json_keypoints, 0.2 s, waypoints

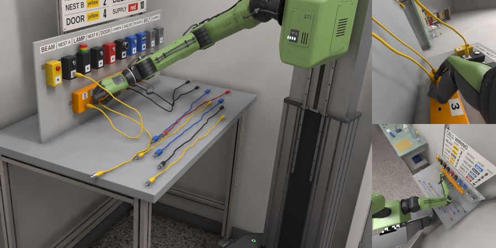R 493 -567 78, 42 -52 -74, 91 27 32, 2, tips 20 35 107, 18 59 108, 7 45 63, -10 43 56. Base. Camera 1352 711 676, -66 -63 -40, -71 70 6
{"arm": {"points": [442.3, -504.9, 167.3, 482.6, -570.4, 74.6, 502.5, -564.5, 81.7], "thumb": [19.5, 34.8, 107.2], "index": [18.3, 58.8, 107.8], "middle": [6.6, 44.7, 62.7], "ring": [-10.0, 42.9, 56.0]}, "base": [0.0, 0.0, 0.000]}

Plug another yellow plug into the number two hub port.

{"arm": {"points": [439.8, -501.7, 167.3, 480.6, -567.1, 74.8, 498.8, -561.5, 81.0], "thumb": [19.5, 53.8, 95.2], "index": [21.3, 43.8, 98.8], "middle": [6.6, 44.6, 62.8]}}
